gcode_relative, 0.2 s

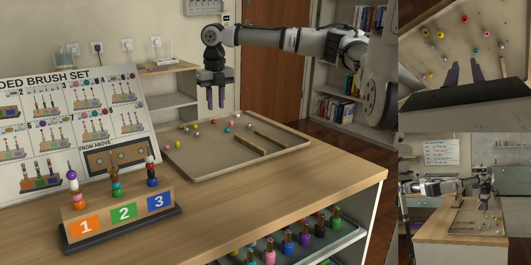R 817 -3 105, 0 -2 -100, -19 -98 2, 28. Base. Camera -18 516 426, 81 -44 -39, -49 -87 -3

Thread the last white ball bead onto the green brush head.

G91 G1 X22.7 Y-38.1 Z-12.9 A0.1 B0.4 C-0.8 S27.9
